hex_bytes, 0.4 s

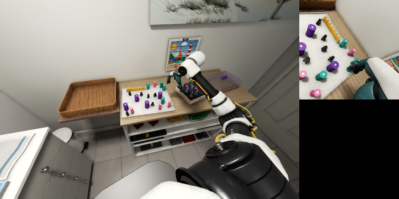R 165 441 542, 10 99 -5, -55 10 83, 96, tips 15 -12 123, 24 105 124, 6 106 125, -10 40 66, -21 39 60. Base. Head -29 46. Camera 640, 0 73 69, 100 0 0

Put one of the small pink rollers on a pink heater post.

ABE8AF9E775885E843000800800800800800800800800800800800800800800800800800800800800
